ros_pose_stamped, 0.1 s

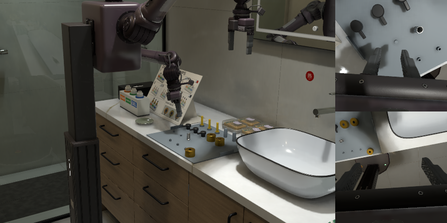R 461 -319 499, 0 0 -100, 0 -100 0, 110. L 419 105 122, 17 -10 -98, -50 -87 0, 36. Base. Camera -519 -1685 746, 42 86 -29, 90 -44 0
right_pose: {position: {x: 0.4605, y: -0.3185, z: 0.4988}, orientation: {x: 1.000, y: 0.000, z: -0.001, w: 0.000}}
right_gripper: {position: 0.1100}
left_pose: {position: {x: 0.4185, y: 0.1049, z: 0.1221}, orientation: {x: 0.961, y: -0.258, z: 0.098, w: 0.027}}
left_gripper: {position: 0.0357}
base: {forward: 0.0000, left: 0.0000, turn_left: 0.000}

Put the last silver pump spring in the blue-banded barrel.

right_pose: {position: {x: 0.4602, y: -0.3189, z: 0.4984}, orientation: {x: 1.000, y: 0.000, z: -0.001, w: 0.000}}
left_pose: {position: {x: 0.4214, y: 0.0566, z: 0.1035}, orientation: {x: 0.965, y: -0.259, z: 0.047, w: 0.013}}
base: {forward: -0.0001, left: 0.0000, turn_left: 0.000}
